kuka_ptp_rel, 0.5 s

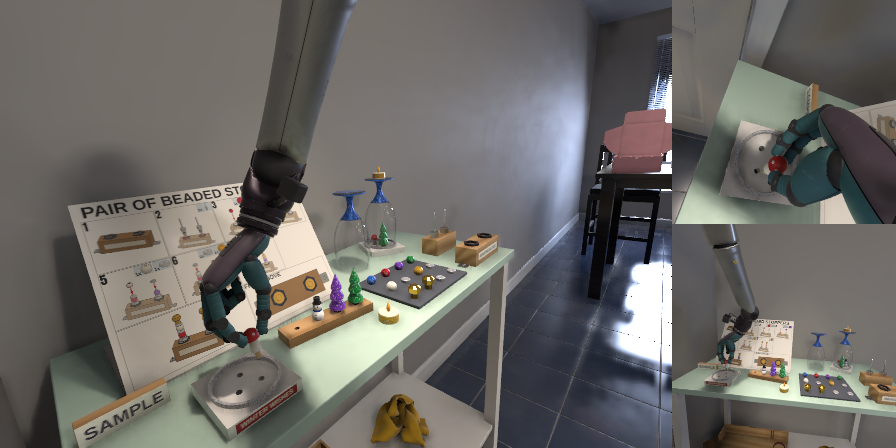R joints 2 67 -8 76 51 51 -110, 578 32 89, -20 -7 -98, 34 93 -14, 14, tips 15 32 124, 24 61 125, 6 61 125, -10 43 58, -22 41 53. Torso joints 888. Camera 230 244 321, 63 -74 -23, -77 -63 -7

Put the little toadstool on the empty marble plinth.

PTP_REL {A1 0.02, A2 0.32, A3 0.25, A4 -0.11, A5 -0.04, A6 -0.23, A7 -0.16}
GRIP(0.0)
SET_thumb({thumb_x 0.7, thumb_y 1.3, thumb_z -0.6})
SET_index({index_x -0.3, index_y -0.9, index_z 0.5})
SET_middle({middle_x 0.0, middle_y -1.0, middle_z -0.2})
SET_ring({ring_x 0.1, ring_y 0.3, ring_z -1.2})
SET_little({little_x 0.3, little_y 1.8, little_z -2.3})
